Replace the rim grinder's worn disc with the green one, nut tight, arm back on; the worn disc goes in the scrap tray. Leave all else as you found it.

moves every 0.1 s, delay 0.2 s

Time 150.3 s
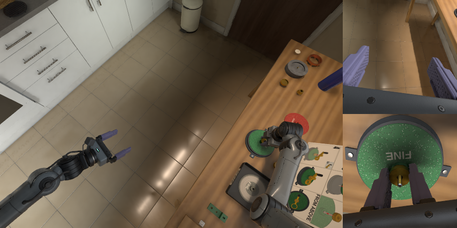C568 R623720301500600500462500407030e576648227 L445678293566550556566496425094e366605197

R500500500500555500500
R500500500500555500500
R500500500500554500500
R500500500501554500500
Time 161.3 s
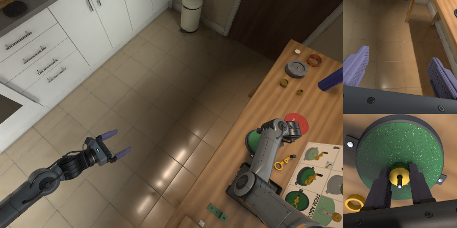C568 R623721301501600500516500599031e565645245 L445678293566550556566496425094e366605197

R499500501500518500500
R499500501500510500500
R499500501501508500500
R499500501501509500500
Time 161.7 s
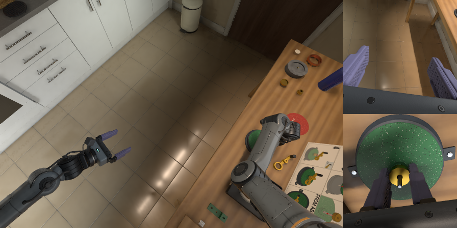C568 R623721301500600500564500577031e562642253 L445678293566550556566496425094e366605197

R499500501500510500500
R499500501500516500500
R499500501501523500500
R499500501501526500500
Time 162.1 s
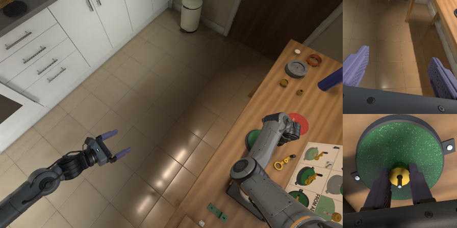C568 R623721301500600500575500567031e561641256 L445678293566550556566496425094e366605197

R499500501500525500500
R499500501500519500500
R499500501501513500500
R499500501501510500500
